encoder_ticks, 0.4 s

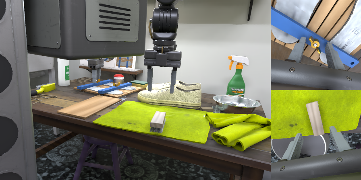R joints 106 4 -115 127 -62 -1 3, 367 -68 135, 0 0 -100, 43 -90 0, 60. L joints 91 44 -122 62 -63 15 -131, 580 499 48, -1 0 -100, -89 -46 0, 44. Torso joints 424. Base. Camera -209 -432 291, 75 61 -24, 64 -77 4
3254,2099,739,3491,1346,2037,2080,60,3083,2546,663,2754,1335,2214,557,44,424,0,0,2048

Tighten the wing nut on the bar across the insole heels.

3253,2099,739,3490,1346,2036,2080,60,3169,2572,676,2834,1259,2207,580,44,424,0,0,2048
